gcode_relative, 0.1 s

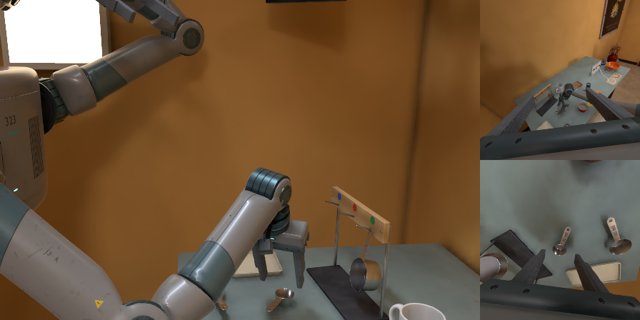R 653 6 877, 17 38 -91, -91 41 0, 73. L 373 128 1431, 72 -48 -50, -55 -83 0, 128. Camera 524 -894 1371, 4 97 -24, 100 -4 1

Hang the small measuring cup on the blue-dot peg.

T1 G91 G1 X1.5 Y2.4 Z-7.0
